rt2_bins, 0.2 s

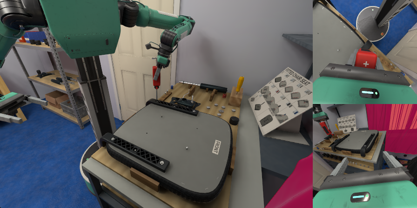R 292 -316 229, 63 73 -26, 76 -65 -1, 110. L 322 255 252, -19 -29 -94, -82 57 0, 42. Base. Camera 947 -195 523, -70 51 -51, 59 80 -1

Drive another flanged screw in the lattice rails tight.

0 128 128 128 128 128 128 0 128 128 130 128 128 128 180 128 128 128
